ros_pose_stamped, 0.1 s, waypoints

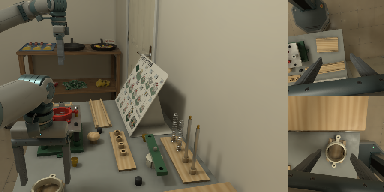R 437 -322 863, 0 0 -100, -99 15 0, 103. L 462 339 1047, 1 0 -100, 0 100 0, 99. Base. Camera 536 -932 1326, 25 90 -35, 97 -25 4
right_pose: {position: {x: 0.4369, y: -0.3216, z: 0.8629}, orientation: {x: 0.653, y: -0.758, z: 0.003, w: 0.000}}
right_gripper: {position: 0.1033}
left_pose: {position: {x: 0.4616, y: 0.3389, z: 1.0468}, orientation: {x: 0.000, y: 1.000, z: 0.000, w: 0.004}}
left_gripper: {position: 0.0989}
base: {forward: 0.0000, left: 0.0000, turn_left: 0.000}

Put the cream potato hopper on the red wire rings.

right_pose: {position: {x: 0.4372, y: -0.3214, z: 0.8414}, orientation: {x: 0.653, y: -0.757, z: 0.002, w: 0.000}}
left_pose: {position: {x: 0.4613, y: 0.3393, z: 1.0466}, orientation: {x: -0.001, y: 1.000, z: -0.001, w: 0.000}}
base: {forward: -0.0006, left: 0.0006, turn_left: 0.000}
